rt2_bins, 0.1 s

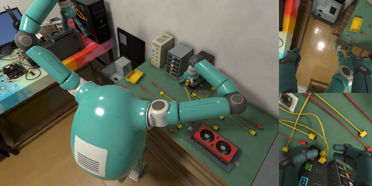R 456 -306 906, 13 4 -99, -33 95 0, 34, tips 0 -26 129, 12 25 131, -12 25 131. L 329 389 1221, 0 0 -100, 0 -100 0, 126, tips 0 75 145, 12 -74 147, -12 -74 147. Base. Camera -296 -333 1722, 55 28 -79, 41 -91 -4

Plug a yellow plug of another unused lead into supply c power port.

0 122 124 128 128 128 156 186 128 128 128 128 128 128 128 128 128 128 128 128 128 128 128 0 128 128 128 128 128 128 128 128 128 128 128 128
